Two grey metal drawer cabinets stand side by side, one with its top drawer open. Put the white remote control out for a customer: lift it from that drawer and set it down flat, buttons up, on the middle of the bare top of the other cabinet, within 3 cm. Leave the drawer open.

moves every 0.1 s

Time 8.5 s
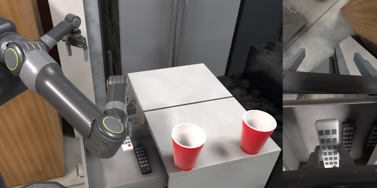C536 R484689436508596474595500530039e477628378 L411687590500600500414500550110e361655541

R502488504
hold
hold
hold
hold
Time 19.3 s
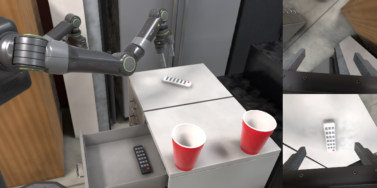C536 R533658531526596489540500592110e480634481 L411687590500600500414500550110e361655541

done
